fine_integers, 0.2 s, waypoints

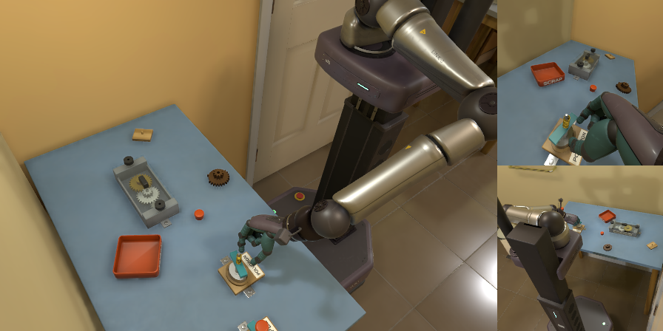R 527 172 88, 43 4 -90, 9 -100 0, 14, tips 15 26 124, 15 68 126, 6 43 72, -10 40 66, -22 40 59. Base. Camera 834 506 899, -43 -51 -74, -80 59 6
52701,17158,8756,-30435,-1373,-6831,1422,1526,2601,12425,1511,6771,12571,603,4274,7243,-1009,4050,6558,-2200,3960,5886,0,0,0

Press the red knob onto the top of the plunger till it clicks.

52654,17057,7679,-30445,-1373,-6822,1423,1533,2597,12424,1496,6772,12566,634,4333,7378,-1012,4053,6551,-2094,3959,5926,-20,-1,-1
